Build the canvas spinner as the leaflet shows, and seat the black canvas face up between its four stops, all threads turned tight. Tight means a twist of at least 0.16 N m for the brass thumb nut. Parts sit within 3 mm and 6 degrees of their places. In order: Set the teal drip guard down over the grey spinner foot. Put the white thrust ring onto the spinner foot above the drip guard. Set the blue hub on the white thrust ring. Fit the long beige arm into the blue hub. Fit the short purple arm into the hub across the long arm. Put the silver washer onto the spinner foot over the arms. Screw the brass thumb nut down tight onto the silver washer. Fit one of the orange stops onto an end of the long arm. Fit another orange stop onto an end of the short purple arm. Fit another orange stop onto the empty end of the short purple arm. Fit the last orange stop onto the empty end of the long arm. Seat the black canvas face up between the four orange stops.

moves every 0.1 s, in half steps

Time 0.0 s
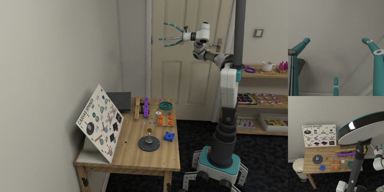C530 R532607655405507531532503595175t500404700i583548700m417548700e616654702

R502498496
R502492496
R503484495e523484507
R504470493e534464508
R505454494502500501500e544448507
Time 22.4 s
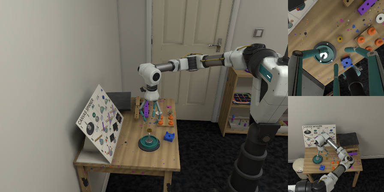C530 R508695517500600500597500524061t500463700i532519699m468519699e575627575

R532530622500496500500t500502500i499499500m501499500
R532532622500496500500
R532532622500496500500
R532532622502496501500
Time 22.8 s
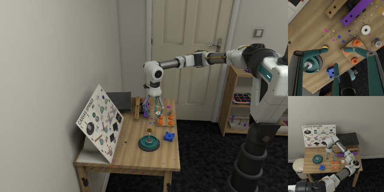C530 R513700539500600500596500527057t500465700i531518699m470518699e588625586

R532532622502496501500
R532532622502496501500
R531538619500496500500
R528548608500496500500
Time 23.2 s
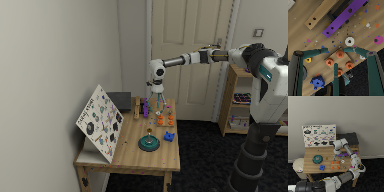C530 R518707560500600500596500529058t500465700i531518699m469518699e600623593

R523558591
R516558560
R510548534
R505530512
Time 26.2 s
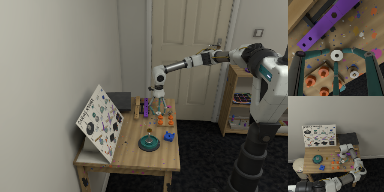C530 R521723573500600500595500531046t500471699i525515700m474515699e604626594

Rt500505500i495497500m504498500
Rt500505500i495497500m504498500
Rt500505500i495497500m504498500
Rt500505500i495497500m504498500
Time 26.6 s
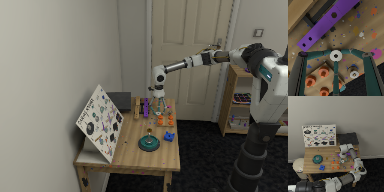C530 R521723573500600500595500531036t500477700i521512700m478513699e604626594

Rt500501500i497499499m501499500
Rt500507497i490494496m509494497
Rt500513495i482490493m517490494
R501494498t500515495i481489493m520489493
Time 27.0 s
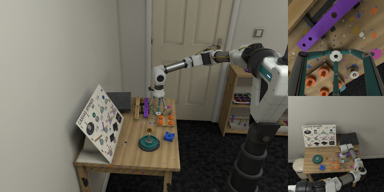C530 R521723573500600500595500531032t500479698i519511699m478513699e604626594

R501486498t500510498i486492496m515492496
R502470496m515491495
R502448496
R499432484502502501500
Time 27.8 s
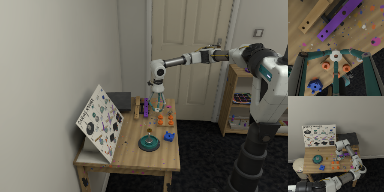C530 R518707560500600500597500524032t500479699i519511699m478513699e601623594

R471470368500518500500
R471474368500518500500
R471474368500518500500
R471474368500520500500
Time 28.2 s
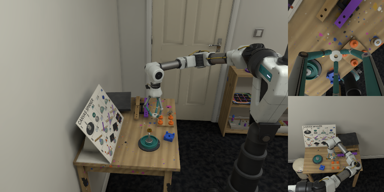C530 R513703538500600500599500514032t500479699i519511699m478512699e589627586

R471474368500520500500
R472474366500520500500
R472474366500518500500
R472478369500518500500t500510497i486494496
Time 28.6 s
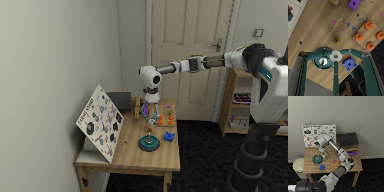C530 R507699515500600500600500502032t500479699i519511699m478512699e576631575

R472484374500520500500
R476496389499518502500
R482510417
R490516450i486492495m516491495
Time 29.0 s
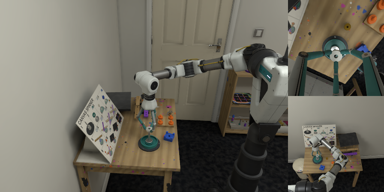C530 R503699498500600500600500493032t500479699i519511699m478513699e566633562

R497512476
Rt500511497i485492495m517490494
Ri484492495m518490494
hold
hold
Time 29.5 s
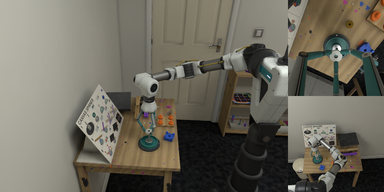C530 R503701496500600500600500493032t500479699i519511699m478513699e565634560

Rt500512496i483491494m519489493
hold
R503500499
Ri482491494m520489493
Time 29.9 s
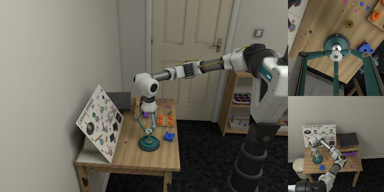C530 R503701496500600500600500493032t500479698i519511699m479513699e565634560

hold
R503498499
Rt500513496i481490493m521488492
Ri480490493
Rm522487492
Rt500514496
R504498502
hold
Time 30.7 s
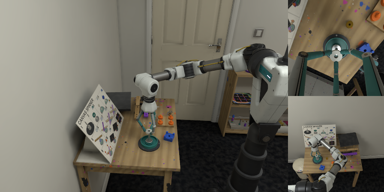C530 R503701496500600500600500493032t500480698i519511699m479513699e565634560

R504500502
R503504499
R503508499
R503510499
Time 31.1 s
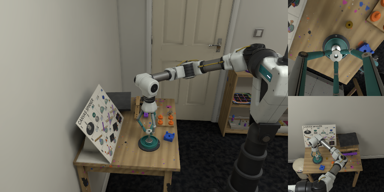C530 R503702497500600500600500493032t500480698i519511699m479513699e566634560

R504512497
R502512496
R502512496
R501512498
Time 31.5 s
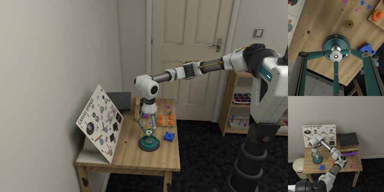C530 R503704497500600500600500493032t500480698i519511699m479513699e566635560

R503512499
R503512499
R503510499
R501510498
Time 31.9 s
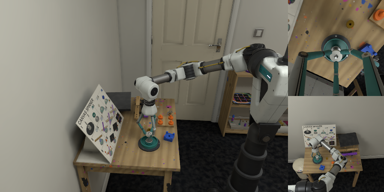C530 R503707497500600500600500493032t500479698i519511699m479513699e566636560

R501512498
R501512498
R502512496t499513496i479491492
R504512497
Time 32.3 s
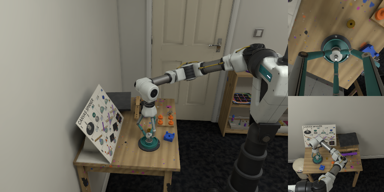C530 R503709497500600500600500493032t500479698i519511699m479513699e567637560

R504512497
R503512499
R501512498
R501512498
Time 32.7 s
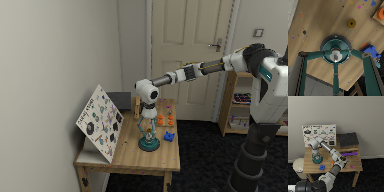C530 R503712497500600500600500493032t500479698i518511699m478512699e567638559

R502512496
R502510496t499513497i480490494m523489492
R502510496
R501510498
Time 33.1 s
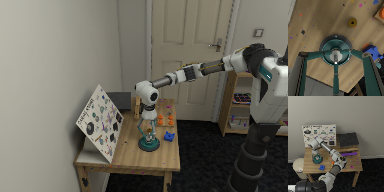C530 R503714497500600500600500493032t500479699i519511699m479513699e567639559

R503512499
R503510499
hold
hold
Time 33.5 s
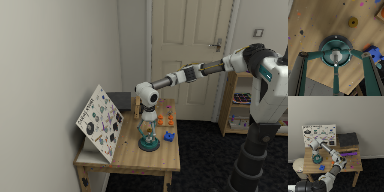C530 R503716497500600500600500493032t500479699i519511699m479513699e568640559

hold
Rt499511497i483492494m519489493
Rt500505499i493497498m508495498
Rt500499500i501500500m500501500
Rt500499500i501501500m499501500
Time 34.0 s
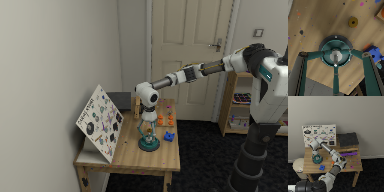C530 R503716497500600500600500493034t500478699i519511700m478513699e568640559

Rt500498500i501501500m499501500
Rt500498500i501501500m499501500
Rt500495500i504502500m497502500
Rt500490500i510505500m491505500
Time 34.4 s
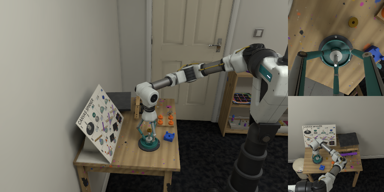C530 R503716497500600500600500493039t500475699i522513700m476515699e568640559

Rt500485500i513508500m487507500
Rt500483500i515508500m485508500
Rm491504500
Ri505503500m497501500
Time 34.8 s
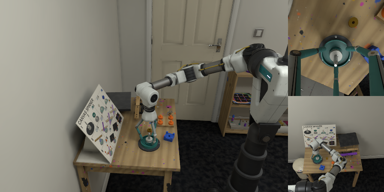C530 R503716497500600500600500493076t500456699i538521700m460523699e568640559

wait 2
R501496498
R501484498
R501466498
R502436496
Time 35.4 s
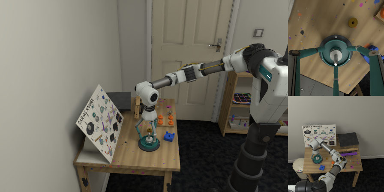C530 R503714497500600500600500493077t500455699i539522700m461523699e568639559

R504408497
R514398503501504498500
R533404510501508498500
R562446520501516498500
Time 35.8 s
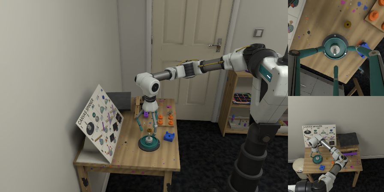C530 R505699497500600500600500491077t500455699i539522700m461523699e566633562

R586492530500526500500
R601536536501532498500
R604556538501536498500
R600564533501534498500
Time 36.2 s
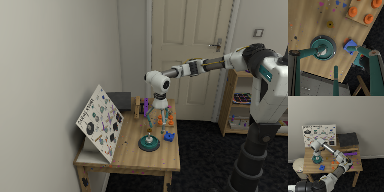C530 R520701503500600500597500474077t500455699i539522700m461523699e576636572

R590566530501530498500
R570558522500520500500
R546548515
R524530506500504500500
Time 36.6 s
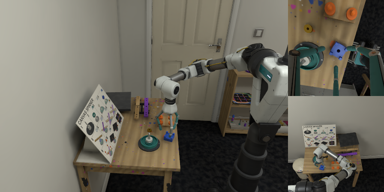C530 R533712508500600500592501461077t500455699i539522700m461523699e587639578

R511516501
hold
hold
hold
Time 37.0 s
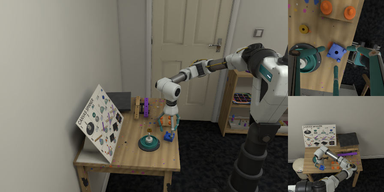C530 R534714508500600500592500461077t500455699i539522700m461523699e588640579

R502514496
R501532498498500499500
R501544498
R501544498
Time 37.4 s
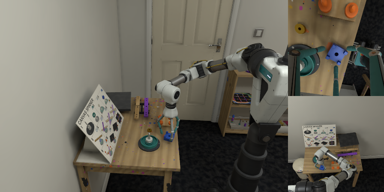C530 R534719508501600500592499461077t500455699i539522700m461523699e589641578

R501530498
hold
hold
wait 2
Rt500505500i496497500m504498500
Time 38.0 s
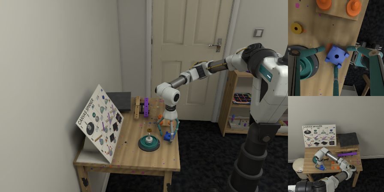C530 R534722508500600500592499461077t500455699i539522700m461523699e589643578

hold
Rt500505500i496497500m504498500
Rt500504500i495498500m504498500
Rt500505500i495498500m504498500
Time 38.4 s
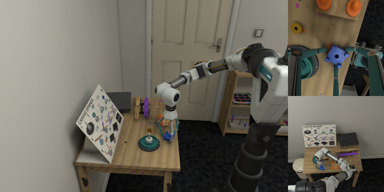C530 R534722508500600500592499461066t500461699i534519700m465520699e589643578

Ri495498500m504498500
Rt500504500i495497499m504497500
Rt500504500i500500499m499500500
Rt500504501m500501500
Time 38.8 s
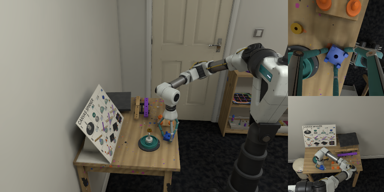C530 R534722508500600500592499461059t500466699i531517700m467518700e589643578

Rt500504500i500501500m500501500
Rt500505500
Rt500506500i500500501
Rt500503499i495497499m505497499
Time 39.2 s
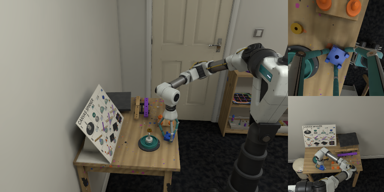C530 R534722508500600500592499461057t500472700i532519700m466519700e589643578

Rt500509497i486492497m515492497
Rt500515495i477487494m524487494
Rt500517495i476487493m525487493
R502492496i476488493
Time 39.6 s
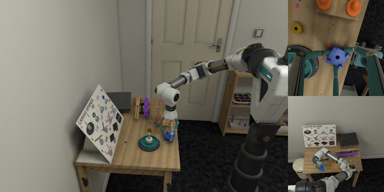C530 R534722508500600500592499461050t500475698i530516699m469517699e589643578

R502484496
R499470497t500514496i476488493
R497454496
R484438492500504500500
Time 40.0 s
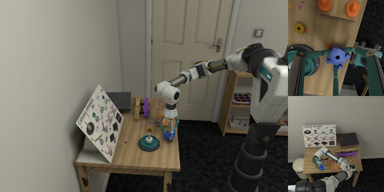C530 R534719508500600500592499461050t500475698i530516699m469517699e589641578

R460426482500512500500
R436420472500522500500
R419420465502530501500
R409424463503534499500
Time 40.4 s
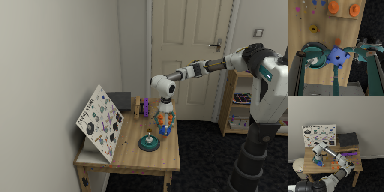C530 R525706505500600500587500451050t500475698i530516699m469517699e581639573

R406426461502536501500
R408442460502534501500
R415464464501530503500
R436492472500522500500
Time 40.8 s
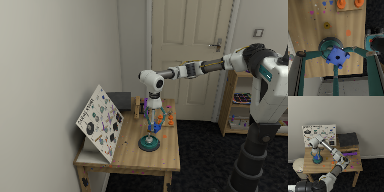C530 R509696498501600500576500435050t500475698i530516699m469517699e568636562

R460516482
R482524491
hold
R501506498501500503500
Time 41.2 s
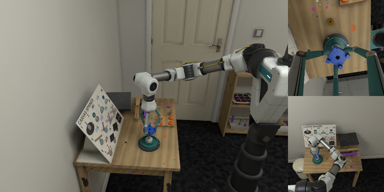C530 R503699496501600500572499431050t500475698i530516699m469517699e566637558

hold
R503498499t500513497i475489493
hold
hold
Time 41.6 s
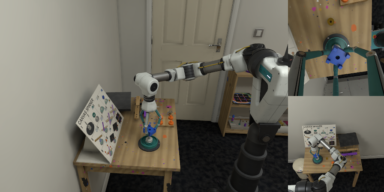C530 R503700496500600500572500431050t500475698i530517699m469517699e566637559

R501498503
R500498504500502500500
R500500504
R499502502
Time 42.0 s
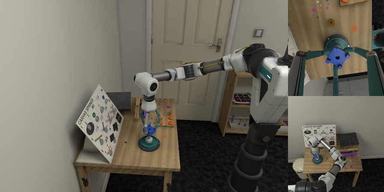C530 R503700497500600500571500430050t500475698i530517699m469517699e566637559

R501506498
R501510498
R504512497
R503512499m525489493
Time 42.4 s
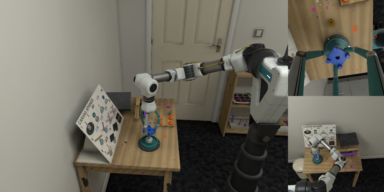C530 R503702497500600500571500430050t500475698i530517699m469517699e566638559

R503510499
R501510498
R501510498
R502512496
